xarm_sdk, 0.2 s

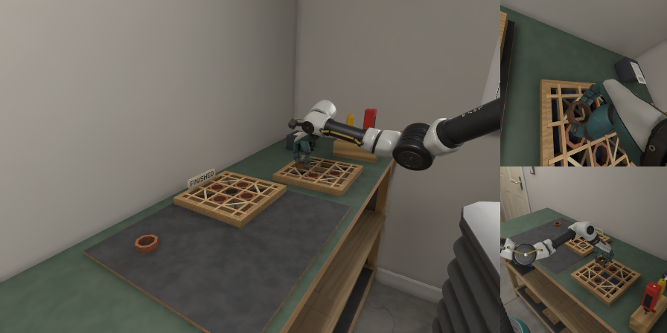R 509 -625 71, -5 5 -100, 64 -77 -7, 49, tips 17 15 125, 21 80 126, 4 79 126, -10 40 66, -21 39 59. Base. Camera 344 432 469, 31 -88 -36, -94 -33 -2
arm.set_servo_cartesian([509.4, -625.4, 70.6, -176.2, 0.5, 39.6])
arm.set_gripper_position(432)
arm.move_thumb(16.9, 15.5, 124.9)
arm.move_index(20.7, 79.6, 125.7)
arm.move_middle(4.3, 78.9, 126.0)
arm.move_ring(-9.9, 40.0, 66.1)
arm.move_little(-21.2, 39.3, 59.2)
base.move(0.0, 0.0, 0.0)

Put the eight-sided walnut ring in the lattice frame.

arm.set_servo_cartesian([509.0, -624.1, 71.7, -176.3, 0.6, 39.6])
arm.set_gripper_position(303)
arm.move_thumb(16.8, 26.3, 123.8)
arm.move_index(20.4, 74.4, 125.3)
arm.move_middle(4.6, 73.0, 124.8)
arm.move_ring(-9.9, 40.0, 65.8)
arm.move_little(-21.3, 39.8, 58.8)
base.move(-3.0, -6.0, -2.6)
